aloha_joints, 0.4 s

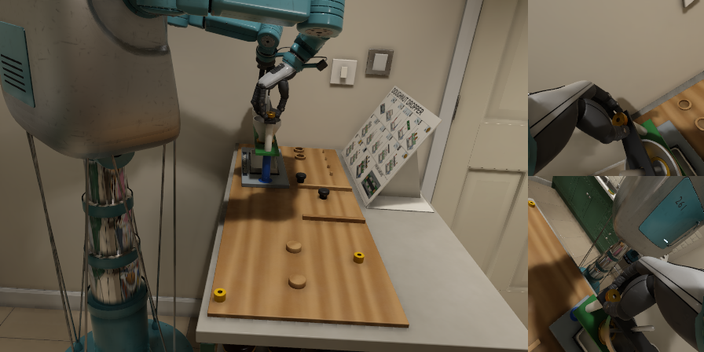R joints 88 38 -105 84 124 -85 -113, 387 -198 227, 0 0 -100, -88 48 0, 21, tips 15 26 124, 21 62 126, 4 63 125. L joints 79 -20 -93 32 47 -91 107, 564 -16 227, 0 0 -100, -62 -78 0, 22, tips 15 -26 124, 21 -64 125, 4 -63 125. Torso joints 490. Base. Camera -442 -932 532, 68 61 -41, 69 -72 7
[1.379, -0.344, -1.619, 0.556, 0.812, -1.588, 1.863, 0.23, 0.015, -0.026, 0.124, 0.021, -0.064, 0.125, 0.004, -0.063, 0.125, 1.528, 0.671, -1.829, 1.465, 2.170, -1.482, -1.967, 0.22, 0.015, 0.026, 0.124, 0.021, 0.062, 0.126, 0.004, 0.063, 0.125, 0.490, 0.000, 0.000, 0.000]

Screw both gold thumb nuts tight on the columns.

[1.397, -0.085, -1.638, 1.028, 0.780, -1.474, 1.678, 0.08, 0.015, -0.034, 0.122, 0.021, -0.057, 0.123, 0.004, -0.058, 0.123, 1.537, 0.824, -1.835, 1.602, 2.201, -1.221, -1.621, 0.06, 0.016, 0.039, 0.120, 0.020, 0.049, 0.122, 0.004, 0.056, 0.123, 0.488, 0.000, 0.000, 0.000]
